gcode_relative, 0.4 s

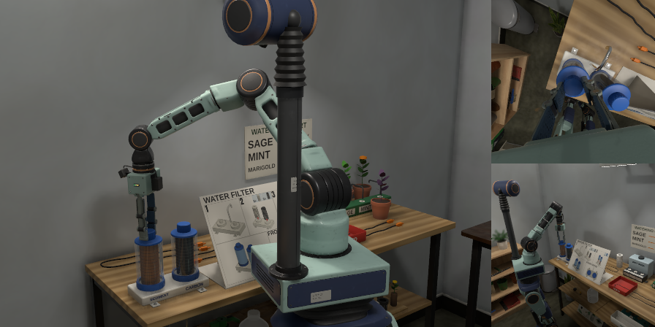R 414 380 210, 0 -1 -100, 81 -58 0, 40. Base. Camera -1157 585 777, 93 -30 -23, -31 -95 -1

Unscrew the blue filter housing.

G91 G1 X-0.1 Y-0.1 Z-0.2 A-0.1 B0.1 C-1.0 S55.1
